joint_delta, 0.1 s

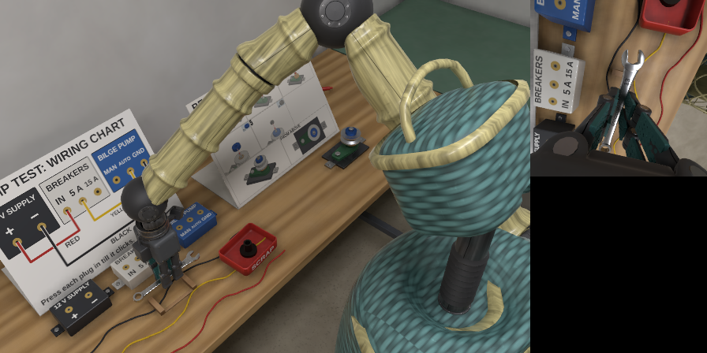R joints 138 -6 48 105 -38 -48 155, 578 201 930, -1 -1 -100, -100 -10 1, 13. Torso joints 556. Base. Camera -140 439 1874, 59 -42 -69, -63 -78 -6

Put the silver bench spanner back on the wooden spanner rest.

R494486487502497525503487 B500500500
